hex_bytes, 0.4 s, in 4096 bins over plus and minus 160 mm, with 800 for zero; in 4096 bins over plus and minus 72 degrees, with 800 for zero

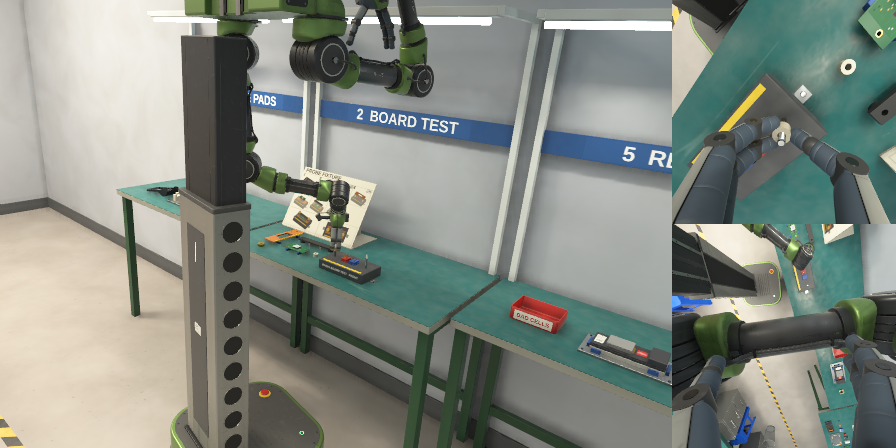R 95 -48 1479, 0 100 0, 79 0 62, 126, tips 0 -75 146, 12 74 147, -12 74 147. L 42 690 1777, -1 100 -5, 2 5 100, 9, tips 0 14 144, 12 -13 146, -12 -12 146. Base. Camera 1572, 2 32 95, 100 -6 0

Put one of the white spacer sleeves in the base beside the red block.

8008008008008008000008008008008008008008008008007FA80B8FA800800800FF9800800800800800800800800800800800800
